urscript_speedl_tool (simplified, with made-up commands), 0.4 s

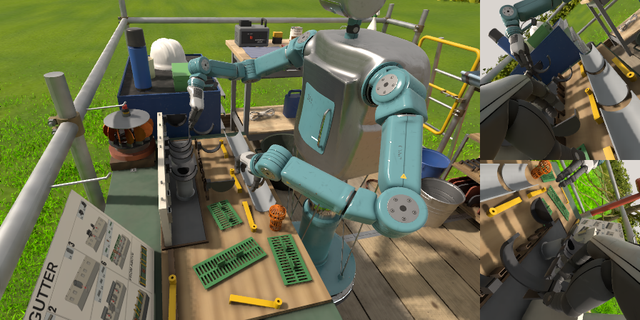R -173 512 986, -34 94 -9, 24 0 -97, 6, tips 15 31 124, 15 60 125, 7 44 63. L 42 553 702, -12 97 23, 45 26 -85, 63, tips 15 -7 125, 21 -86 125, 4 -86 125. Base. Camera 1456, 2 57 82, 100 -4 0

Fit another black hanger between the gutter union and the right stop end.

right: speedl(in_tool([-0.197, -0.084, 0.000, 0.01, 0.03, -0.01]), a=5)
right: rq_move(255)
right: set_thumb([0.000, 0.000, 0.000])
right: set_index([0.000, 0.000, 0.000])
right: set_middle([0.000, 0.000, 0.000])
left: speedl(in_tool([0.000, 0.000, 0.000, 0.00, 0.00, 0.00]), a=5)
left: rq_move(86)
left: set_thumb([0.000, 0.000, 0.000])
left: set_index([0.000, 0.000, 0.000])
left: set_middle([0.000, 0.000, 0.000])
set_base([0.000, 0.000, 0.000])
